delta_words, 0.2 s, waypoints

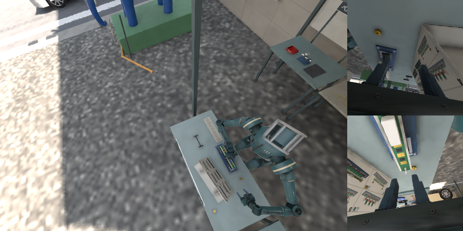R 417 1592 229, 22 79 -57, 93 1 38, 28. L 445 1588 -52, -23 79 57, -93 1 -38, 60. Base. Camera 1743, -11 89 44, 99 12 0

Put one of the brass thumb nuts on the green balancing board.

R right 0 tipaway 0 L right 0 B500533500
